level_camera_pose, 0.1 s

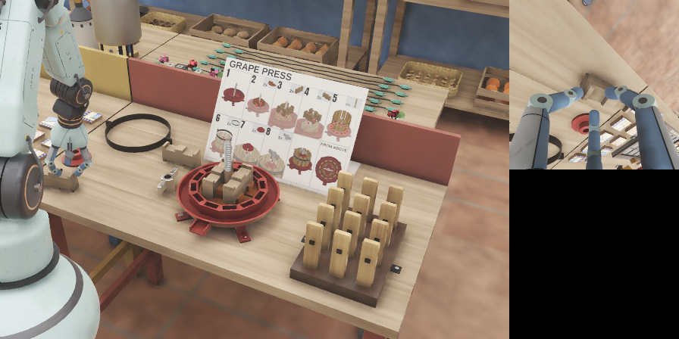R -478 874 1233, -22 97 7, -94 -23 26, 39, tips 0 -28 147, 23 13 147, -23 14 147. Base. Camera 946, 1 58 82, 100 -2 0
R381719558478597507406477526039t500500500i500500500m500500500 B500500500

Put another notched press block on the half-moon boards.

R381723558478597507406477526045t500497500i503502500m497502500
